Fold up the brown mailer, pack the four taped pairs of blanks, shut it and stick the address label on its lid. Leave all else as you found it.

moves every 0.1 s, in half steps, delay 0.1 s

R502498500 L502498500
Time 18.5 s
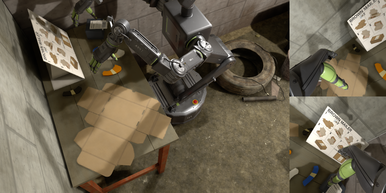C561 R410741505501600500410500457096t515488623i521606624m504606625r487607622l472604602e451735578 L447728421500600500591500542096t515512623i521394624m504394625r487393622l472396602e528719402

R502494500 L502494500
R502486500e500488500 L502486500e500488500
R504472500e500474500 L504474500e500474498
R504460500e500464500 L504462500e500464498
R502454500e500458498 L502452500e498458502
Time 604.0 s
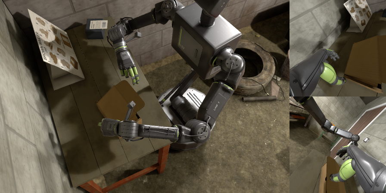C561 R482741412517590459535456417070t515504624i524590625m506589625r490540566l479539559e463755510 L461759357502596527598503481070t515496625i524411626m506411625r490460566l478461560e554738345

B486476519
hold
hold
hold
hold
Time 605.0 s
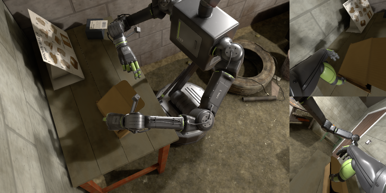C561 R482742416518590460538456418070t515504624i524590625m506589625r490540566l479539559e461755513 L463759360502596527599503484070t515496625i524411626m506411625r490460566l478461560e557738351

hold
R512518494504512502500 L494498498508490492500
R522540488508522502500 L484498494516478484500
R524546486508526502500 L482500494518474480500
R522540486508526502500 L482502496518476480500
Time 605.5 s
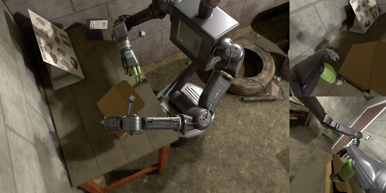C561 R485749413512592463527461412070t515504624i524590625m506589625r490540566l479539559e463757513 L461760359507593537600494497070t515496625i524411626m506411625r490460566l478461560e552735353

R524538488508526502500 L484504498518476482500
R522534490508526504500 L486504500518476482500
R520530490508526504500 L488504504516474480500
R518524492508528502500 L488506506516474480500
R516520494508528500500 L490510508518476482500
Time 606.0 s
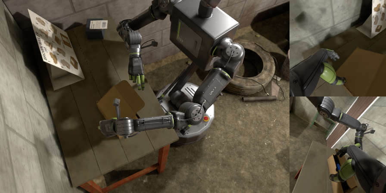C561 R490759410502595469504469405070t515504624i524590625m506589625r490540566l479539559e466763508 L456761359512583555595474517070t515496625i524411626m506411625r490460566l478461560e545732357

R516518494508526500500 L490510510518476482500
R514518494508526498500 L490510510518474480500
R514516494508526498500 L492512512518474480500
R514514496510526498500 L494516514518476482500
R514512496510526498500 L496524516518476482500
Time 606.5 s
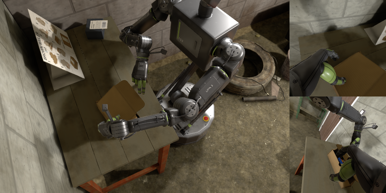C561 R494764409497597477480477405070t515504624i524590625m506589625r490540566l479539559e470767498 L453765363511569572582453532070t515496625i524411626m506411625r490460566l478461560e539730362

R512510496508526500500 L498546522516476480500
R510510498508526500500 L500564524514476480500
R510506498510526498500 L508546522508484488500
R510502500508526498500 L516514518
R508498500504516500500 L514498510
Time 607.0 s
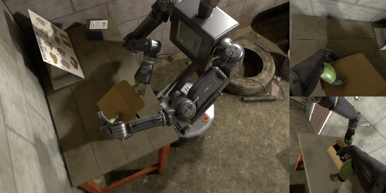C561 R496767408494599487456485411070t515504624i524590625m506589625r490540566l479539559e475769487 L454775368507559580570440539070t515496625i524411626m506411625r490460566l478461560e540737364

R504498500502504500500 L508496504
hold
hold
hold
hold
R496500498m500500501 L502498502
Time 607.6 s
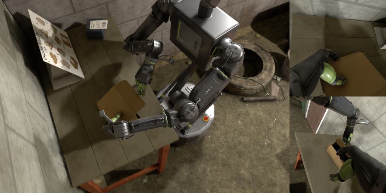C561 R496767408494599488455486412070t515504624i524590625m506589625r490540566l479539559e475769485 L454775369507560580570440539070t515496625i524411626m506410626r490460566l478461560e541738363

R490502494500498500500
R488510494
R488520494m500503500 Lm500502500
R486530492
R482534488m499506500 Lm500504500
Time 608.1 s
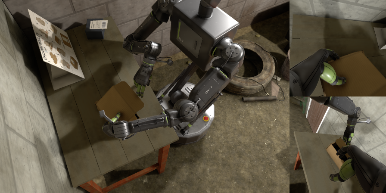C561 R494770407494599487456486411068t515504624i524590625m507584625r490540566l479539559e475770489 L454775368507560580570440539071t516495625i524411626m506407625r490460566l478461560e541738363

R476534484m499509500 Lm500505500
R472532480m499511500 Lt498501500m500507500
R470526478m499513500 Lt497502500
R468518476m499515499 Lt496502500m499508500
R466504478m499513499 Lm499508500
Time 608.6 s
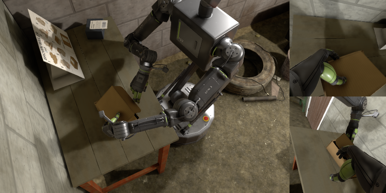C561 R488779402494599488456486411069t515504624i524590625m507587625r490540566l479539559e475771492 L454775368507559580570440539071t516496625i524411626m507408625r490460566l478461560e541737363

R470494480 Lt499500500m499508500
R476490482m499507500 Lt500499500
R484490488
Rm499506500 Lm499507499
hold
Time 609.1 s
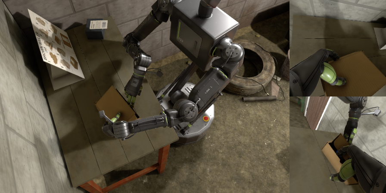C561 R482778398494599488456486411072t515504624i524590625m506592626r490540566l479539559e474769491 L454775368507560580570440539072t516497625i524411626m506410625r490460566l478461560e541737363

R496496498m499504499 Lt498498499
L504502506500500500500
R496496498m499503499 L504504506500500502500
R494498498 L508508508494498512500t498497500m500508500
R492498498502498500500 L512512508486496522500e558544470
R496498500 L516516512482498526500t496497501
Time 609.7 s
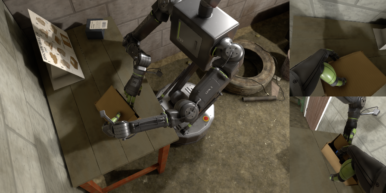C561 R482779398494599487456486411070t515504624i524590625m506589626r490540566l479539559e474769491 L454775368502562578573445541071t518497624i524411626m506412625r490460566l478461560e546741360

R498496500 L516520516480502526500t494496501
R502494502 L514524518476504524500t491497501
R506490506498502500500 L512526518472506522500t488498500m500504499
R514488512m499511498 L512524518468506522500t486499500
R520488518 L512518516466504520500t486499499m500505500
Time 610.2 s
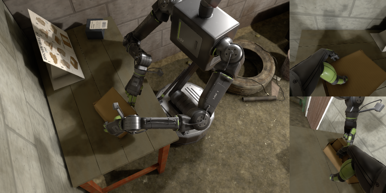C561 R484779400494599487457486411069t515504624i524590625m507587625r490540566l479539559e474770492 L456777369488576564583472548068t521494625i524411626m506412625r490460566l478461560e558749356

R522488518 L510512512470504520500t488499499m500504500
R520492514m500497501 L508502506474502520500m500500501
R512494508m501494501 L506504504478502516500t496499499m500499500
L506512504486500510500m500497501
L504516502492500504500t496500500m500496500
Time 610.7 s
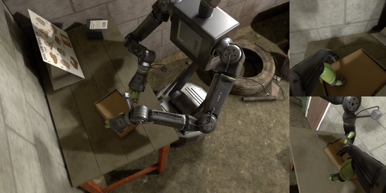C561 R488777403494599487457486411071t515504624i524590625m506591625r490540566l479539559e475771492 L457778370476586545587498550067t512495624i524411626m506415625r490460566l478461560e565752355

R500500500 Lt497500500
L502516502
L502516504498500502500
Lt496499500
L504516504
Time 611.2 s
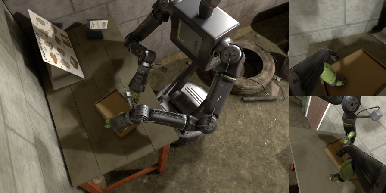C561 R488777403494599488457486411071t515504624i524590625m506590625r490540566l479539559e475771492 L457778370476586544587499550070t514496624i524411626m506411625r490460566l478461560e565752355

hold
hold
R498498502 Lt496499501
hold
hold
Lt497500500
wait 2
R478472500492506504500e486486502 L502482506496502504500t497500499
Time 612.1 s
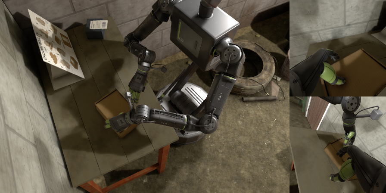C561 R488777403494599488456486411071t515504624i524590625m506590625r490540566l479539559e475771492 L457778370476586544587499550070t515496625i524411626m506411625r490460566l478461560e565752354

R456444498486512508500t500506500i500493500m500494500 L502450506492506506500
R450438502482512510500t500512500i500487500m500488500 L502438500486512514500t500500499
R456450508482512510500t500512500i500487500m500488500 L510452498480518518500t502500500
R464468512486514510500t500511500i500488500m500488500 L514462494478520518500
R472486518490514512500t500509500i500495500m500495500 L516466490480520518500t502501500
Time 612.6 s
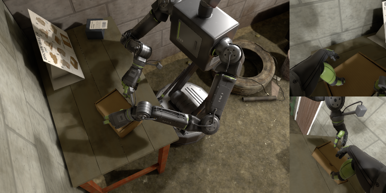C561 R476765402485596476449471419047t515515624i524577625m506578625r490540566l479539559e471767495 L458767370472589536591513539069t513495624i524411626m506411625r490460566l478461560e568749351

R472498522494514512500t500502500i500496500m500495500 L520470484480520518500
R474500524494512510500t500503500m500497500 L524474480480520518500e538486480
R474500528494512510500m500498500r500501500 L528478478480520518500
R472498530496514512500t501510498i500495499m500496499r500501498l500500499 L530480474478522518500
R472498532496514512500t500503499i500499500m500499500r500501500l500499500 L534482472478522518500
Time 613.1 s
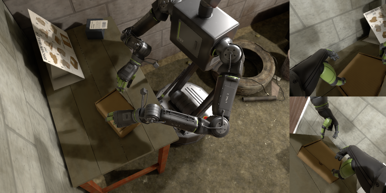C561 R468764408472592472443461428035t515522624i524571625m506572625r490540566l479539559e471768503 L464760364462589525592535517070t515496624i524411626m506411625r490460566l478461560e578746346

R472500534496512510500t500499500i500501500l500500501 L538486466480520518500
R470500538496512510500r500500501 L542488462480520518500
R470498542494514512500 L544490460480520518500
R470498544494514512500e500492548 L548494458480522518500
R470500546496512510500 L546496458480520516500
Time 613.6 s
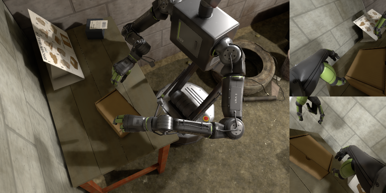C561 R459764418459587473439452437033t515523624i524571625m506571625r490541566l478539560e472768515 L474757353451586515586551491070t515496624i524411626m506411625r490460566l478461560e593744344

R468500548496512510500 L530496474488512510500
R466500550494512510500 L510498492
R466500554494514510500
R466500558496514512500
R466498558496512512500 L500498504498500500500
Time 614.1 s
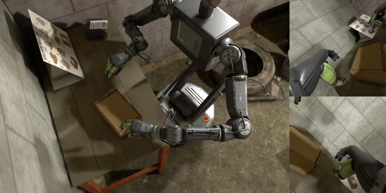C561 R449765432448581474437443447033t515522624i524571625m506571625r490541566l478539560e474764531 L479757348447584513581555481070t515496624i524411626m506411625r490460566l478461560e597744344

R465500560496512510500e505468564 L502498502
R463500564494514510500e507462566
R461500566494514512500
R461500568496512512500
R461500572496512510500
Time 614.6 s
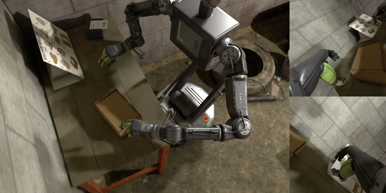C561 R438765449437574478438434458033t515522624i524571625m506571625r490541566l478539560e477754549 L479757348447584512581555480070t515496624i524411626m506411625r490460566l478461560e597744344

R461500574496514510500
R461500576496514510500
R459500578494512512500e504416548
R457500580494512512500
R457502584496514510500
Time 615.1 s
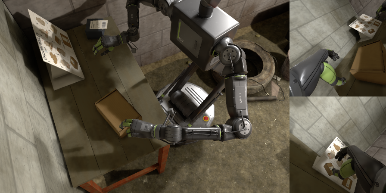C561 R426765470427566483440426468033t515522624i524571625m506571625r490541566l478539560e479733563 L479757348447584512581555480070t515496624i524411626m506411625r490460566l478461560e597744344

R457500586496514510500
R457500588494514510500
R457502592494514510500
R455502596494514510500
R457500590496512510500
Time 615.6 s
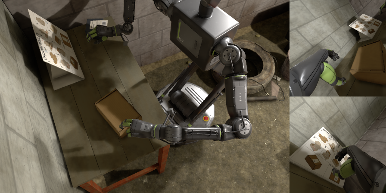C561 R413766495419558489444419479033t515522624i524571625m506571625r490541566l478539560e476708564 L479757348447584512581555480070t515496624i524411626m506411625r490460566l478461560e597744344

R476498556498508506500
R494498520
R502498502
hold
hold
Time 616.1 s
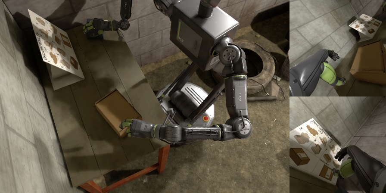C561 R408766506417555492446417483033t515522624i524571625m506571625r490541566l478539560e476704564 L479757348447584512581555480070t515496624i524411626m506411625r490460566l478461560e597744344

hold
R504498498
L504500500
hold
hold
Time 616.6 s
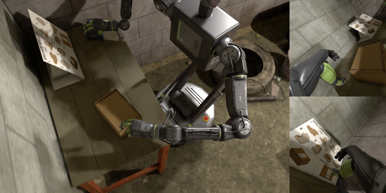C561 R408766505417555493446417483033t515522624i524571625m506571625r490541566l478539560e476705564 L479757348447584512581555480070t515496624i524411626m506411625r490460566l478461560e597744344

R504498500
hold
B499502495
B496509482
B493519464
B491527449
B490532441
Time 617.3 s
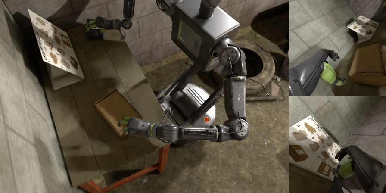C561 R416767515417556499445417488033t515522624i524571625m506571625r490541566l478539560e492704568 L475757353448584516580554474070t515496624i524411626m506411625r490460566l478461560e592744338

B489532441
B490528448
B493520461
B497510480
L496500504500500498500
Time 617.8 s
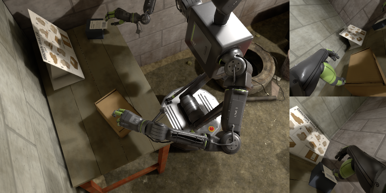C561 R441765532418555514444417498033t515522624i524571625m506571625r490541566l478539560e521705571 L469757362452584526573555460070t515496624i524411626m506411625r490460566l478461560e580744328

hold
L498498504
hold
hold
hold
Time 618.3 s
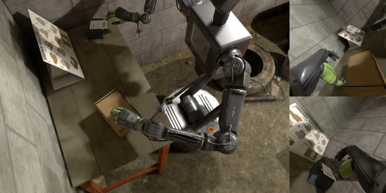C561 R440766533418555514444417498033t515522624i524571625m506571625r490541566l478539560e520705572 L467757363452584526574554460070t515496624i524411626m506411625r490460566l478461560e580744328

hold
hold
R502504504
R500528524500500506500
R498554542500502514500
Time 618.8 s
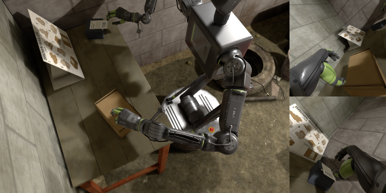C561 R440767533418555514444417498033t515522624i524571625m506571625r490541566l478539560e521707572 L468757362452584526574554460070t515496624i524411626m506411625r490460566l478461560e580744328

R494558544498502518500
R492548536498502516500
R484534520500500514500
R474524504500500514500
R470512498
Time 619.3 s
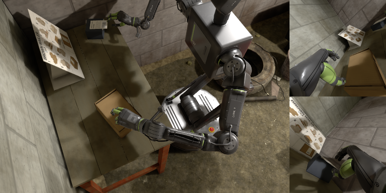C561 R436780542411543515457410499033t515522624i524571625m506571625r490541566l478539560e526729573 L468757363452584526574554460070t515496624i524411626m506411625r490460566l478461560e580744328

R470500498500500504500
R470496500
R474498500
R486496500
hold
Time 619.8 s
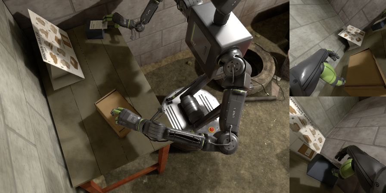C561 R428782542410540515459409499033t515522624i524571625m506571625r490541566l478539560e526735571 L468757362452584526574554460070t515496624i524411626m506411625r490460566l478461560e580744328

R502496500
Rt500505500i500496500m500496500
hold
Rm500496500
Rt500504500i500497500m500496500
